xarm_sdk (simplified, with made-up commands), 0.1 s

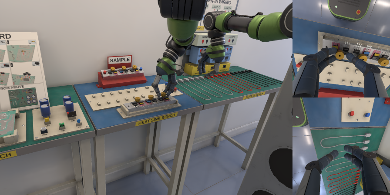R 432 -263 119, 34 -4 -94, 94 10 33, 13, tips 0 -16 146, 12 15 147, -12 14 146. L 419 -20 59, 1 0 -100, -10 99 0, 24, tips 0 21 145, 12 -20 147, -12 -20 147. Base. Camera -190 427 392, 77 -46 -43, -48 -87 7
right.set_servo_cartesian([432.2, -263.2, 119.2, 160.5, 4.0, 94.6])
right.set_gripper_position(91)
right.move_thumb(0.0, -15.8, 145.6)
right.move_index(11.5, 15.1, 146.8)
right.move_middle(-11.5, 14.4, 146.2)
left.set_servo_cartesian([418.6, -20.2, 58.7, -179.9, 0.6, -174.2])
left.set_gripper_position(162)
left.move_thumb(0.0, 21.4, 145.1)
left.move_index(11.5, -19.9, 146.5)
left.move_middle(-11.5, -19.7, 146.7)
base.move(0.0, 0.0, 0.0)

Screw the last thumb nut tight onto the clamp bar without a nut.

right.set_servo_cartesian([432.2, -263.0, 119.2, 160.6, 4.0, 94.6])
right.set_gripper_position(93)
right.move_thumb(0.0, -15.7, 145.6)
right.move_index(11.5, 14.6, 146.2)
right.move_middle(-11.5, 15.5, 146.1)
left.set_servo_cartesian([418.3, -21.4, 60.0, -180.1, -0.1, -141.2])
left.set_gripper_position(163)
left.move_thumb(0.0, 21.5, 145.0)
left.move_index(11.5, -19.6, 146.5)
left.move_middle(-11.5, -19.8, 146.6)
base.move(0.1, 0.0, 0.0)
